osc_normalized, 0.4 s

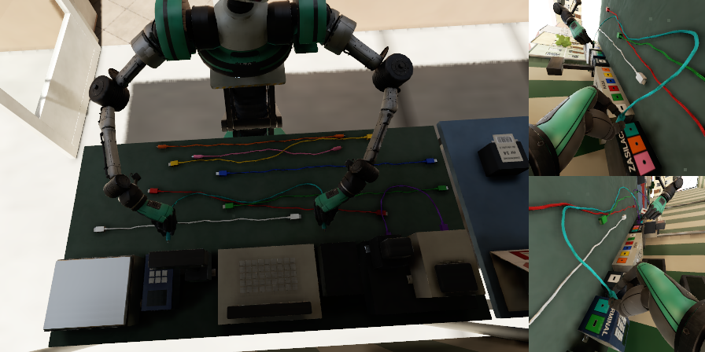R 593 -294 93, 64 1 -77, -2 100 0, 2, tips 15 34 124, 16 58 126, 6 44 64, -10 42 58, -22 41 52. L 595 222 95, 63 -3 -78, 4 100 -1, 1, tips 15 -35 124, 15 -59 126, 7 -44 64, -10 -42 57, -21 -41 52. Base. Camera 823 27 1099, -37 1 -93, 7 100 -2

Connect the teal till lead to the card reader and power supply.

[0.043, -0.030, -0.128, -0.002, 0.019, -0.013, 1.00, 0.001, 0.018, -0.006, 0.006, -0.012, -0.004, 0.000, 0.000, -0.006, -0.006, 0.006, -0.006, 0.005, 0.006, -0.007, 0.063, 0.034, -0.130, 0.010, 0.009, 0.013, 1.00, 0.000, -0.019, -0.005, 0.006, 0.017, -0.011, 0.000, -0.007, -0.007, 0.000, 0.000, 0.000, -0.003, 0.000, -0.008, 0.000, 0.000, 0.000]
